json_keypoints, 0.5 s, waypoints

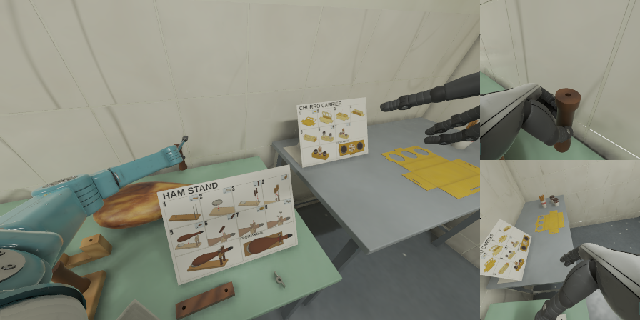R 523 -118 496, 50 56 -67, 36 -83 -42, 96, tips 15 -12 123, 21 106 124, 4 106 125. L 608 595 137, 70 8 -71, 11 -99 0, 25, tips 15 -26 124, 20 -66 125, 4 -66 125. Base. Head 26 37. Camera 147 38 615, 72 35 -60, 43 -90 0
{"right": {"points": [463.1, -184.7, 575.9, 502.2, -69.9, 520.7, 543.8, -166.3, 471.4], "thumb": [15.0, -12.0, 123.1], "index": [21.2, 105.6, 124.3], "middle": [4.0, 106.3, 125.3]}, "left": {"points": [524.5, 585.7, 222.0, 610.9, 572.4, 136.7, 606.0, 617.6, 136.9], "thumb": [15.1, -25.8, 124.2], "index": [20.4, -66.2, 125.2], "middle": [3.9, -66.2, 125.1]}, "base": [0.0, 0.0, 0.000], "head": [0.450, 0.650]}

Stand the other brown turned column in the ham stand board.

{"right": {"points": [462.1, -185.3, 575.6, 501.2, -70.4, 520.5, 542.9, -166.8, 471.2]}, "left": {"points": [524.4, 573.7, 259.0, 609.6, 567.7, 173.4, 606.3, 598.1, 173.4], "thumb": [16.5, -40.9, 119.9], "index": [20.1, -55.5, 122.4], "middle": [4.1, -60.6, 123.3]}, "base": [0.0, -0.5, 0.000], "head": [0.449, 0.650]}
